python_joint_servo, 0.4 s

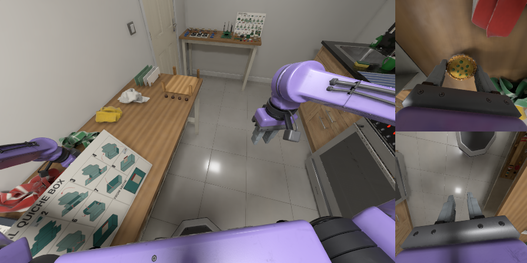R joints 158 66 44 129 -24 -111 89, 361 -249 329, -1 0 -100, -1 100 0, 30. L joints 123 53 0 74 -9 -47 -65, 495 543 39, 14 -15 -98, 72 69 0, 65. Torso joints 822. Base. Camera 127 -7 693, 62 -7 -78, -11 -99 0
right.servo_j([2.766, 1.146, 0.772, 2.257, -0.411, -1.935, 1.547])
right.gripper.move(0.030)
left.servo_j([2.143, 0.921, -0.001, 1.291, -0.160, -0.813, -1.132])
left.gripper.move(0.065)
torso.move(0.822)
base.move(0.000, 0.000, 0.000)

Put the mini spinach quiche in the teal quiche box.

right.servo_j([2.766, 1.145, 0.773, 2.257, -0.411, -1.934, 1.548])
left.servo_j([2.486, 0.913, -0.233, 1.425, -0.174, -0.904, -1.038])
left.gripper.move(0.064)
